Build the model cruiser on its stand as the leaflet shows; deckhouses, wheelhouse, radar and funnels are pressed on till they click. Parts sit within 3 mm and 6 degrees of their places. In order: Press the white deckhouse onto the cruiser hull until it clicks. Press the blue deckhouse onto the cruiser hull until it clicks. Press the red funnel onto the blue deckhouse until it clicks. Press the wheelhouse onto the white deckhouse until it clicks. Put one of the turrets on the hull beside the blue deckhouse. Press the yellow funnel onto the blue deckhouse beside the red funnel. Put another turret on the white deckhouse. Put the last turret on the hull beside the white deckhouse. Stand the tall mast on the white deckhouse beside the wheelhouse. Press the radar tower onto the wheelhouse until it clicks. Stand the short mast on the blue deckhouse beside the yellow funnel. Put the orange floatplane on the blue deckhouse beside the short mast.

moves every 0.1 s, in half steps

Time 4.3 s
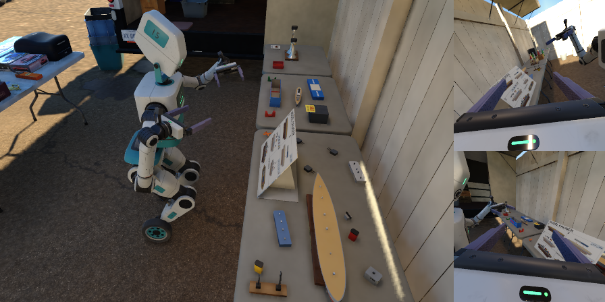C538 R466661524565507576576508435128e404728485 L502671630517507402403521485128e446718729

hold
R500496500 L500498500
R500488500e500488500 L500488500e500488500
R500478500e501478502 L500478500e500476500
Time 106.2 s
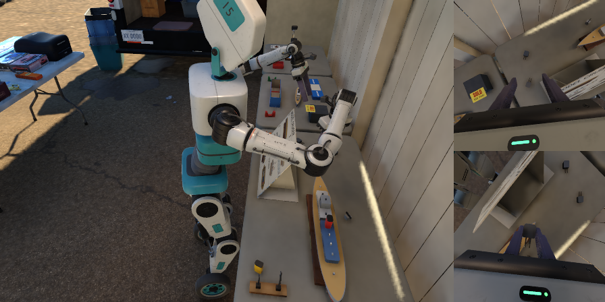C538 R600690499492597521592499539032e567647425 L603678595536591480453500412070e521654638

R488502390500508503500
R488502390498508501500
R488500390500508500500
R491500391500508500500
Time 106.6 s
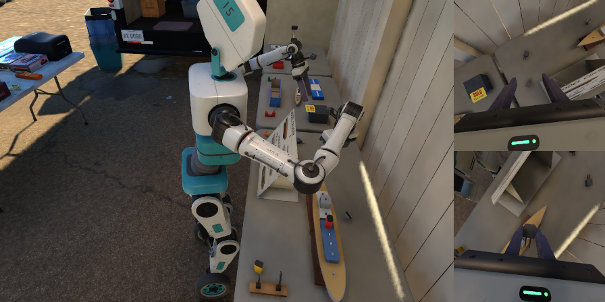C538 R597690478492597521594500534032e556647406 L603678595536591480453500412070e521654638

R489500392498506501500
R489500395498506501500
R492500408
R494500424498502501500
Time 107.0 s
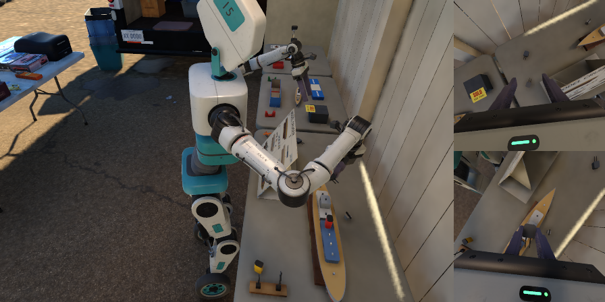C538 R595690454494597522596500529032e542645393 L603678595536591480453500412070e521654638

R495502448498502501500
R497500470
R499500486
hold
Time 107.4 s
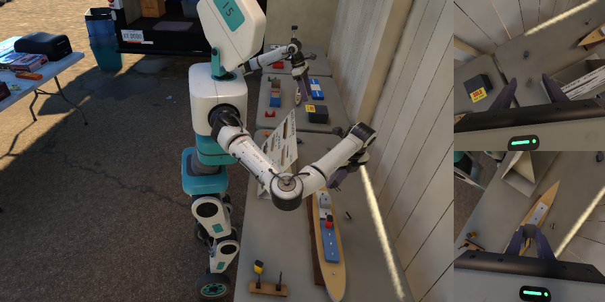C538 R594690444493597522596500529032e538644390 L603678595536591480453500412070e521654638

R500500500
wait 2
R502500499
R506502495
R513506490500502500500
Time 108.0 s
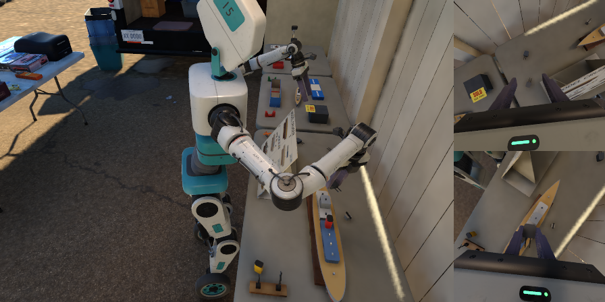C538 R595690444493597521596500529032e538645390 L603678595536591480453500412070e521654638

R518508484500504500500e505518506
R522512476499504498500e503530508
R524516466499506498500e503530508
R525520458500508500500e501532507
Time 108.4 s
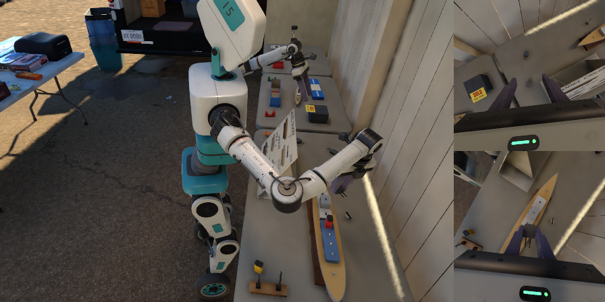C538 R599693438495597522597500525032e539649391 L603678595536591480453500412070e521654638

R524526446500510500500e495538506
R521534433499514498500e488540504
R513540422497516500500e481542502
R504546411497518500500e475538497
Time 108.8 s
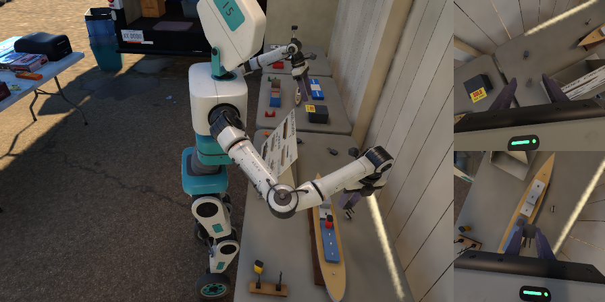C538 R604700424497597522599500516032e537658392 L603678595536591480453500412070e521654638

R493550406500518500500e465534491
R485548405500518500500e461528489
R477546409497518500500e459524489
R471542416497516500500e459520489
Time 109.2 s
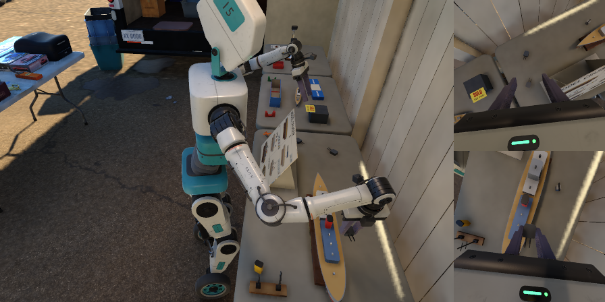C538 R600711404500597523600500502032e528665390 L603678595536591480453500412070e521654638

R467536425497514500500e460518491
R466532433498514501500e463514491
R467528442498512501500e467512493
R471524449500510500500e471510495
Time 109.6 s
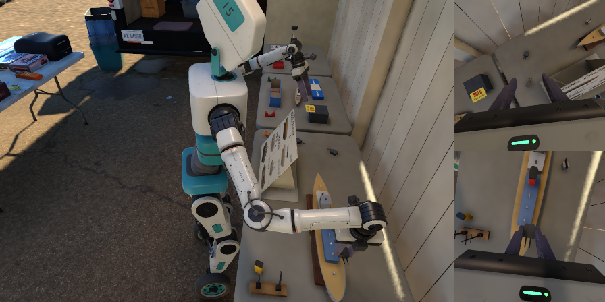C538 R593718388502597522600500491032e520668388 L603678595536591480453500412070e521654638

R474520460500508500500e476510498
R477514470498506501500e482508499
R484508479498504501500e486504498
R491504489e494502499
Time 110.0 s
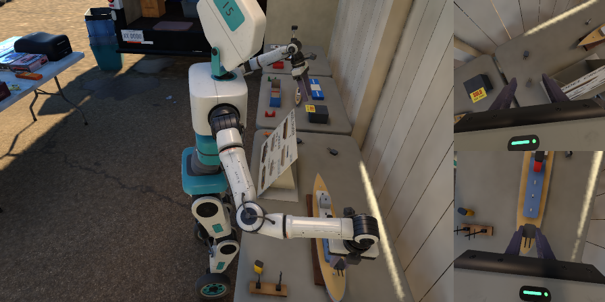C538 R588721381503597522599500486032e515670388 L603678595536591480453500412070e521654638

hold
hold
R501510502
R500522500e492498496
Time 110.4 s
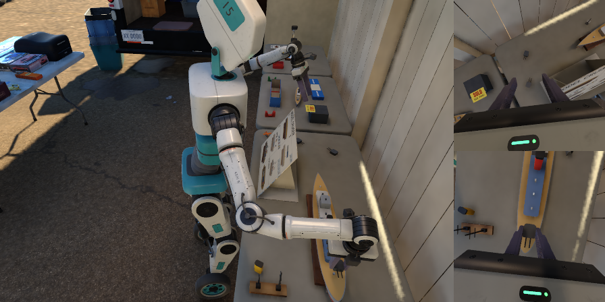C538 R588722381503598522599500486032e515670388 L603678595536591480453500412070e521654638

R498532501e489494493
R500536500
R500530500
R500520500
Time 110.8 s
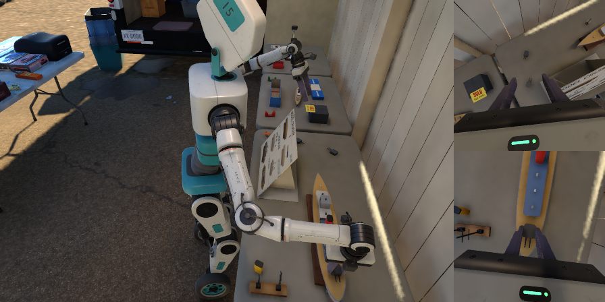C538 R588729381503597522599500486032e514670387 L603678595536591480453500412070e521654638

R500508500
hold
hold
R502502499
R500504497
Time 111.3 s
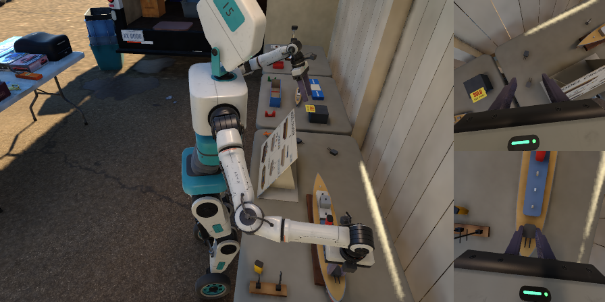C538 R588730381503597522599500486032e514671388 L603678595536591480453500412070e521654638

R499506498
R499506498
R500508500
R500508500
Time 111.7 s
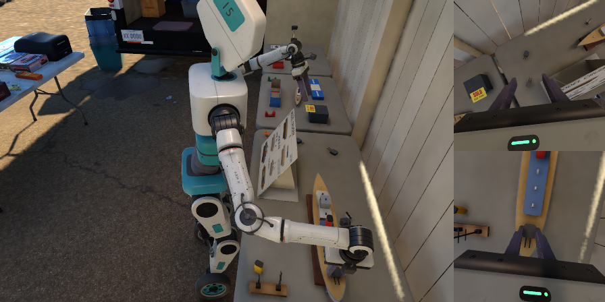C538 R588732380503597522599500486032e514671388 L603678595536591480453500412070e521654638

R500510500
R500512500
R502514499
R502510499
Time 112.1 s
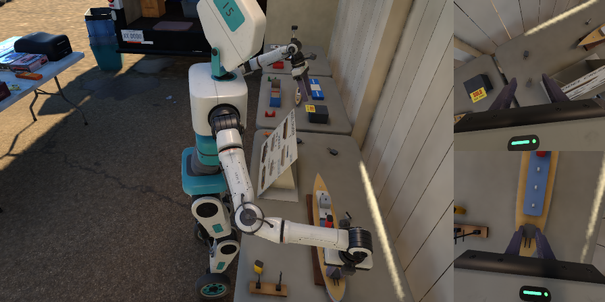C538 R588734381503597522599500486032e514672388 L603678595536591480453500412070e521654638

R502510499
R502502499
hold
hold
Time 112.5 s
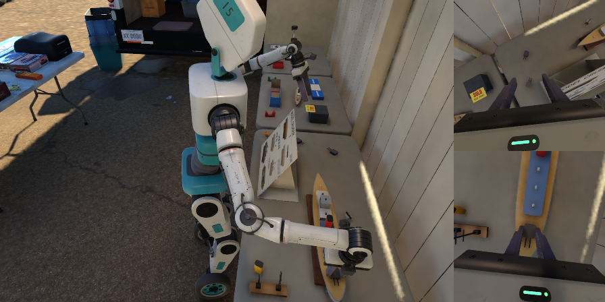C538 R588734381503597522599500486032e514672388 L603678595536591480453500412070e521654638

hold
hold
hold
R500500500
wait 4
R500500500500500500516
hold
hold
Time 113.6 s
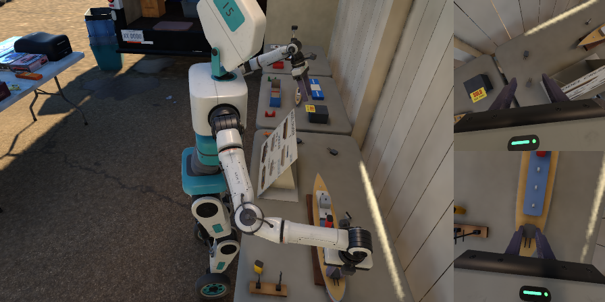C538 R588734381503597522599500486032e514672388 L603678595536591480453500412070e521654638

hold
hold
hold
R500494497
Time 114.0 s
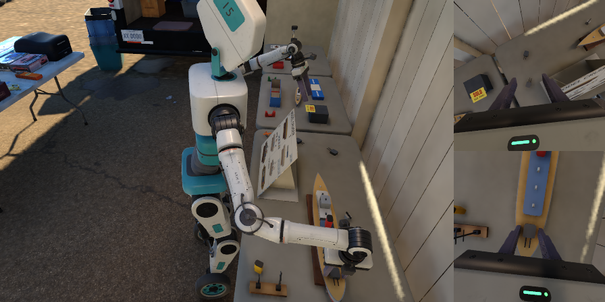C538 R588733381503597522599500486048e514672388 L603678595536591480453500412070e521654638

R501480494
R498456494
R496428495
R492420516502504499500e482456476
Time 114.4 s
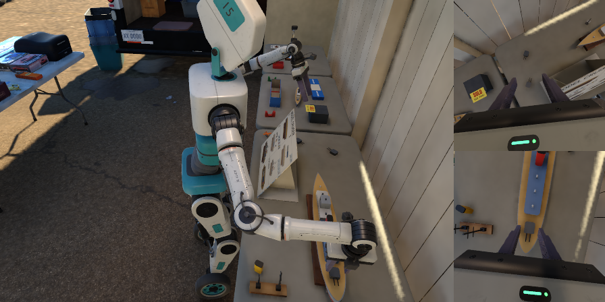C538 R587724380503597522599500486048e514667386 L603678595536591480453500412070e521654638

R490428553503512498500e468454475
R489442584504518499500e468476485
R489450597507520499500e473488491
R490458601510522500506e482500496
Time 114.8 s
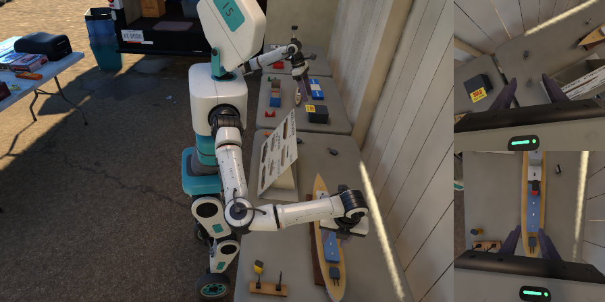C538 R585709398508597524596499473048e507661382 L603678595536591480453500412070e521654638

R492462605509522498500
R500462604509522498510
R510460601509522498500
R523460598508522497515
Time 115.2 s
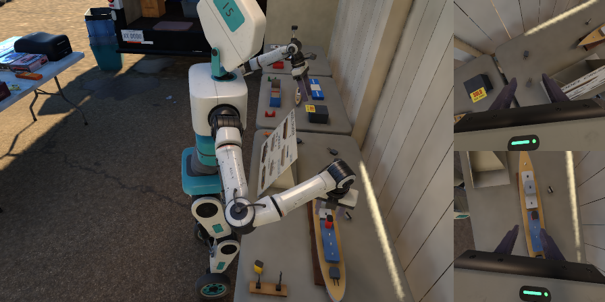C538 R586701420514595527590499457063e507661382 L603678595536591481453500412070e521654638

R532460594508522497500e538464496
R538462585509520495505e548470503
R541466572509518495500e556508517
R544468567508518497500e567536531
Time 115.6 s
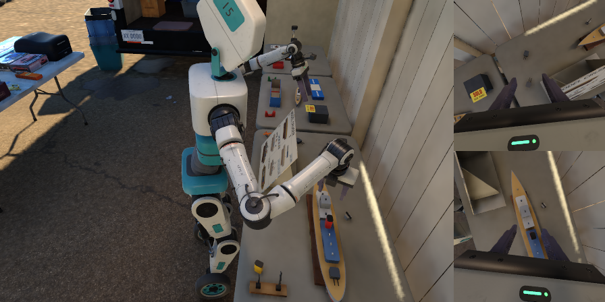C538 R593693438520594529583500444068e517656383 L603678595536591481453500412070e521654638

R552466571506520495500e579540543
R560460575506520495500e587534554
R567458577506520495500
R572460573505522494503e584498556
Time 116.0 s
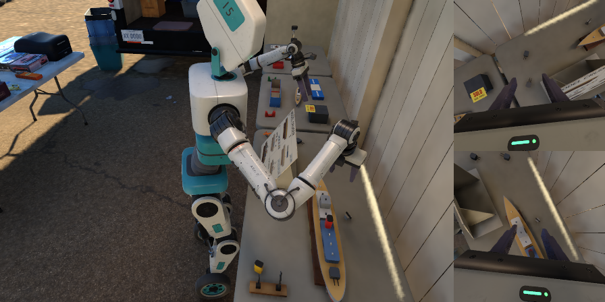C538 R607684454527592529573500432068e537664394 L603678595536591481453500412070e521654638

R565466564504518495500e568486546
R555470551502510496500
R538480536503506498500
R524488522
